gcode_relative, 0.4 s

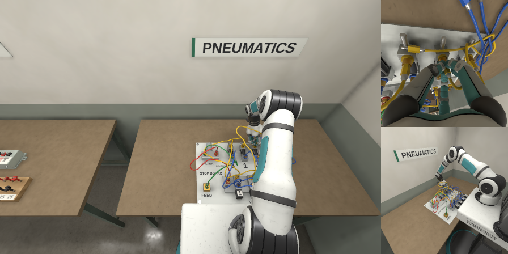R 596 -234 84, -27 -28 -92, -65 -66 38, 18, tips 0 -8 150, 11 -1 148, 14 19 146, -12 16 147, -12 -2 147. Base. Camera 21 186 933, 64 0 -77, 0 -100 0

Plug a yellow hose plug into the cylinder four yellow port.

G91 G1 X0.0 Y0.0 Z0.0 A0.0 B0.0 C0.0 S45.4
M100 (thumb) 0.0 32.3 -37.6
M100 (index) -45.4 15.2 -54.9
M100 (middle) -26.6 -36.8 -43.2
M100 (ring) 26.2 -35.7 -47.6
M100 (little) 40.9 11.8 -52.6
